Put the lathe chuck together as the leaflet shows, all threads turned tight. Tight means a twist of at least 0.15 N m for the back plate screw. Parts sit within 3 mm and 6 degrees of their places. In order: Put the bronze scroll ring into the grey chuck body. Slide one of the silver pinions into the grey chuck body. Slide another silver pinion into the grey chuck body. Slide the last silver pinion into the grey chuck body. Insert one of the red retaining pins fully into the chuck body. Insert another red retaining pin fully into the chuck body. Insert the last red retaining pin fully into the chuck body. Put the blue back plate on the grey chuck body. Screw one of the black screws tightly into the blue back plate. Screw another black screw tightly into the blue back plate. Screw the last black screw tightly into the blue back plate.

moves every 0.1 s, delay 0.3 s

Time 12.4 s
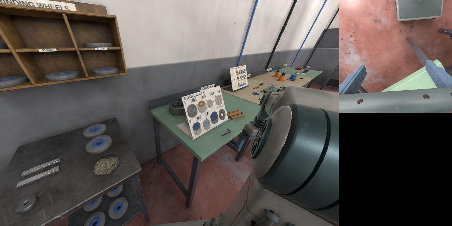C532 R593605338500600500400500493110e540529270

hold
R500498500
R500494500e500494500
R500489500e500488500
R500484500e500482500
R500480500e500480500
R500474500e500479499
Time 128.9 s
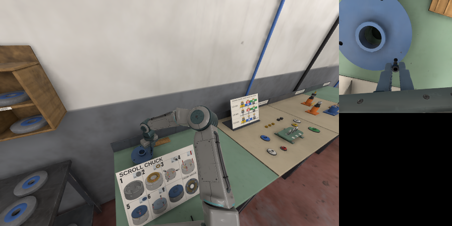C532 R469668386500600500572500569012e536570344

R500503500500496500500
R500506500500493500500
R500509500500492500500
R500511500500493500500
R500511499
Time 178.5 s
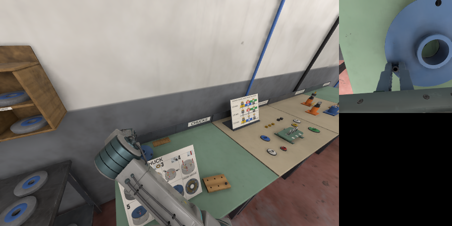C532 R441677375499600500590500544012e466573303

R501496500500500500509
hold
hold
R500501499500496499500
R501501499500488500500
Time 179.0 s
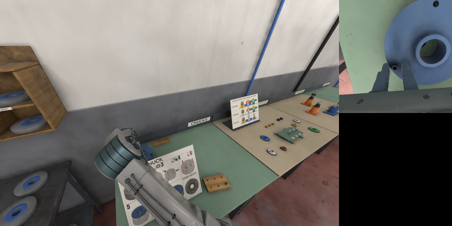C532 R441676375499600500590501544021e466572303

R500500500500476500500
R500500501500461500500
R500500500500449500500
R501500500500444500500e512493509
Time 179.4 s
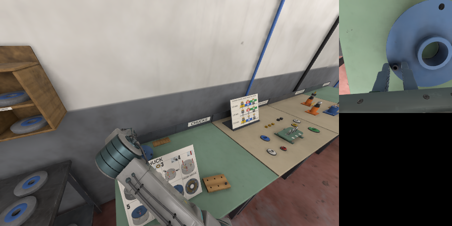C532 R441676375500600500584500555021e467572304

R501500500500443500500
R500500500500443500500
R500500500500443500500
R500499500500443500500
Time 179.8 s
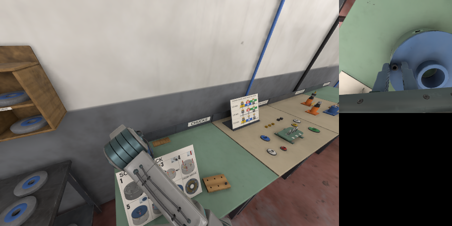C532 R441676375500600500525500597021e471569307

R500499500500443500500
R500500500499443500500
R501500500499442500500
R501500500500442500500
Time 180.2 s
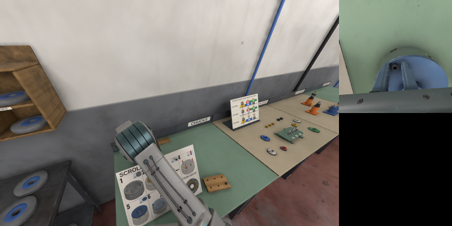C532 R441676375500600501446499584021e477567312

R500500499500443500500
R500500500500443500500
R500500500500443500500
R500500500500443500500
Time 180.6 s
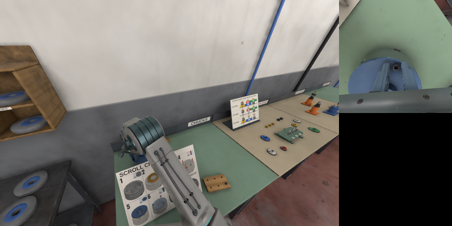C532 R441676375500600500400500505021e485565319

R500500500500443500500
R500500500500442500500
R501500500500442500500
R500500500500443500500
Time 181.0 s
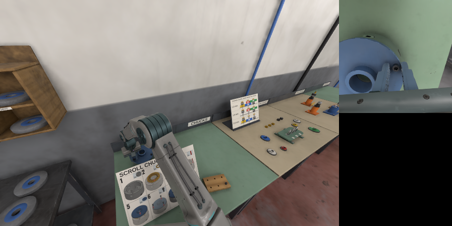C532 R441676375500600501422500437021e489565323

R500500500500443500500
R500500500500443500500
R501500500500443500500
R500500500500443500500
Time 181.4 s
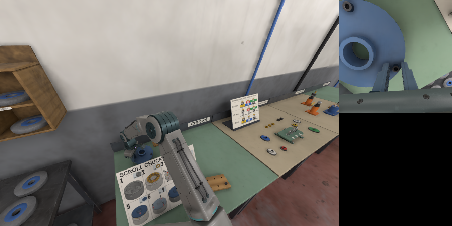C532 R441676375500600501495501400021e496566329

R500500500500443500500
R500500500500442500500
R501500500500443500500
R500500500500444500500
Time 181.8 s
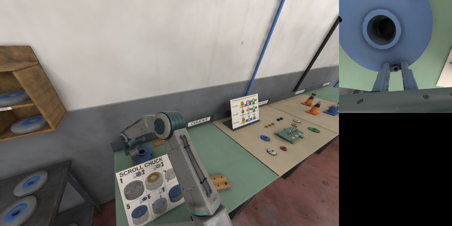C532 R441676375500600501571501429021e502568334

R500500499500451500500
R500500499500465500500
R500500500500479500500
R500500500500491500500
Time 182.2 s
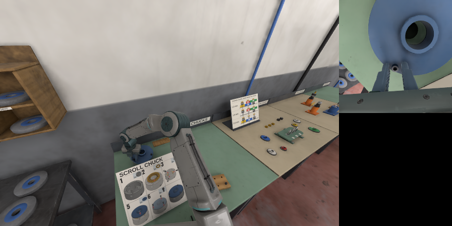C532 R441676375500600500599500511021e508573341

hold
hold
hold
R500500500500500500500
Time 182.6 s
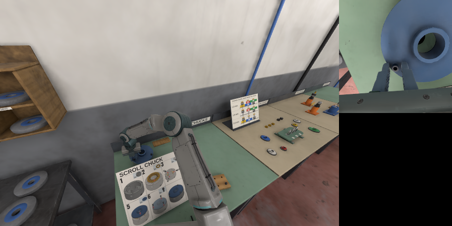C532 R441676375500600500596500530021e509574342

R500500500500500500479
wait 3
R501500500500504500500
R501500500500512500500
R501500500500524500500
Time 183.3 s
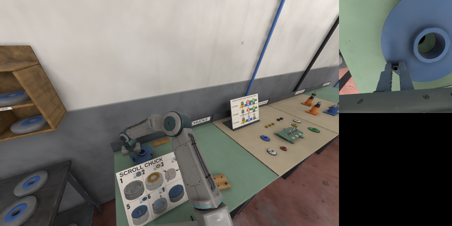C532 R441676375500600500596500529012e509574342

R501500500500539500500
R501500500500550500500
R501500500500556500500
R501500500500557500500
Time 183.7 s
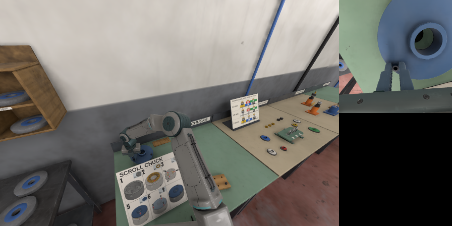C532 R441676375500600500599500512012e508573341

R501500500500557499500
R501500500500557499500
R501500500500558499500
R501500500500557500500
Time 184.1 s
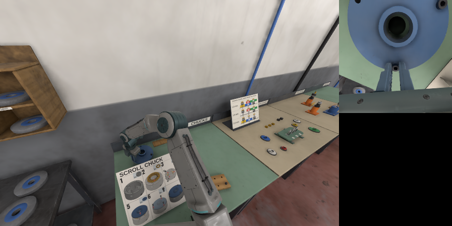C532 R441676375499600500580501439012e504569336

R501500500500557500500
R501500500500557500500
R501500500500557499500
R501500500500557499500
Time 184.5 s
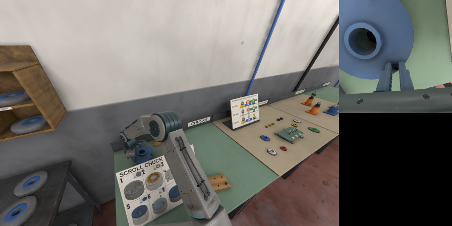C532 R441676375500600500509500400012e497567331

R501500500500558500500
R501499500500558500500
R501499500500557500500
R501499500500557500500
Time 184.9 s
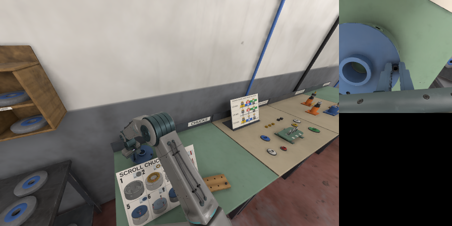C532 R441676375500600500432500427012e491565325

R501499500500557499500
R501499500500557499500
R501499500500557500500
R501499500500557500500
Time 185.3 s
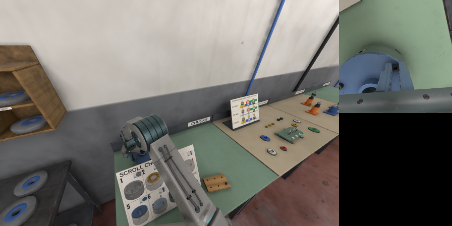C532 R441676375499600500401499512012e484565318

R501499500500557500500
R501499500501557499500
R501499500501557499500
R501499500500557500500
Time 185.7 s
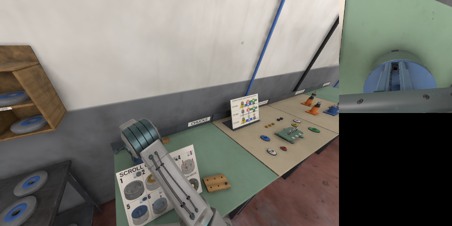C532 R441676375499600500434500575012e480566315

R501499500500557500500
R501499500500557500500
R500499501501556500500
R500499501501549500500
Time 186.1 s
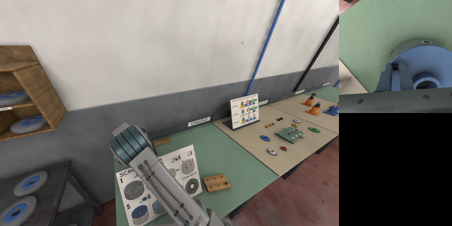C532 R441676375500600500511500599013e473568309

R501500501500535500500
R501500501500521500500
R501500500500510499500
hold
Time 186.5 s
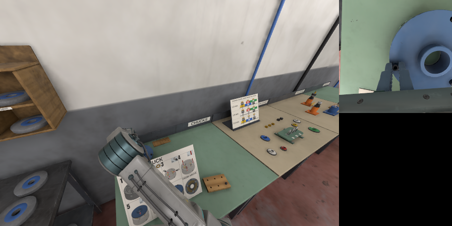C532 R441676375499600500582500558012e467572304

hold
hold
hold
R501500500500500500510
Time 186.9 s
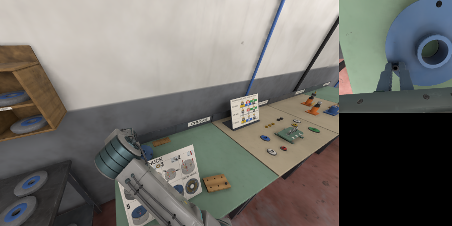C532 R441676375500600500589500546012e467572303

R501500500500500500509
hold
hold
R500498500500497500500
R500494500500491500500
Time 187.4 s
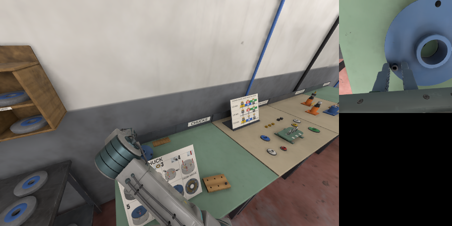C532 R441676375500600500589500546021e466572303

R500492500500482500500e504495499
R500494500500469500500
R500497500500459500500
R500498500500453500500
R501499500500451500500
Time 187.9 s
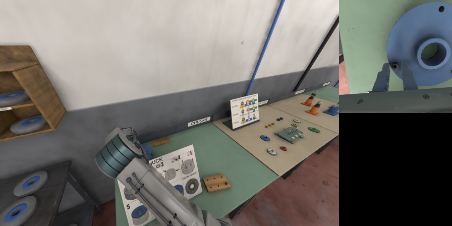C532 R441674375500600500582500558021e468571303

R500500500500451500500
R500500500500458500500
R500499500500471500500
R501500500500483500487
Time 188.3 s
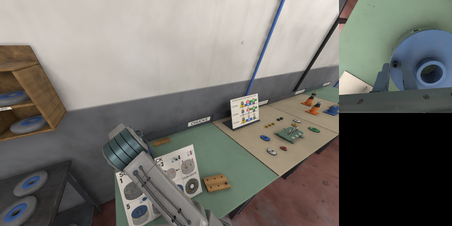C532 R441673375500600500530500595021e472568307

R500500500
hold
hold
R500501500
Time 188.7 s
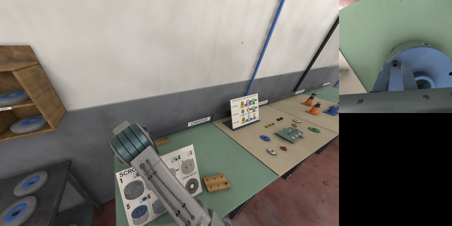C532 R441673375500600501484499599020e475566310

R500505500
R501509500
R501510500
R501511500
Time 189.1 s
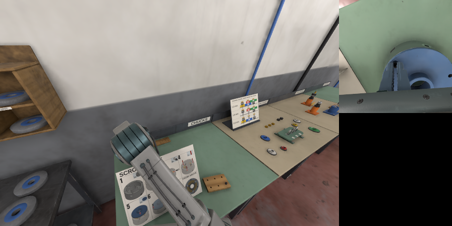C532 R441673375500600501483499599006e475566310

R501515500
R501517500499510500500
R501517500499532500500
R501517500499550499500
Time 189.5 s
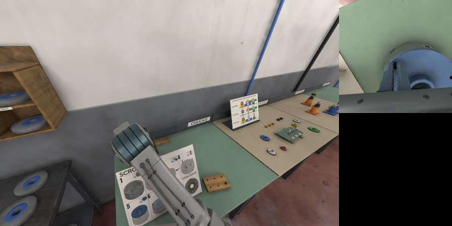C532 R440675376499600501483499599006e474567311

R500517500499558499500
R499517499499559499500
R498517499500559499500
R498517500500548499500
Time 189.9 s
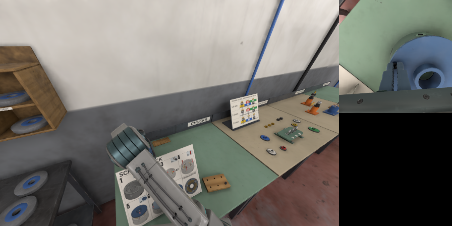C532 R441675376499600501542500591006e470570308

R497517500500526500500
hold
hold
R497511501
